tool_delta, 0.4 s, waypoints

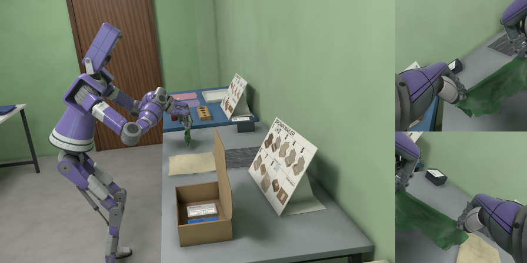R -118 632 1943, 20 98 3, 97 -21 9, 0, tips 13 42 125, 20 48 125, 4 52 126, -13 47 122. L -133 634 2113, 21 98 2, -97 21 -9, 0, tips 14 -38 124, 21 -49 125, 4 -49 125, -12 -47 122. Base. Camera 779, -3 33 95, 100 9 0

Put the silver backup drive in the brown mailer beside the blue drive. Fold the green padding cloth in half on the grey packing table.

R499403569496499500500t505533484i499483492m501489494r500500500 L500597568504500500500t505468484i497518491m501509495r500500500 B500500500
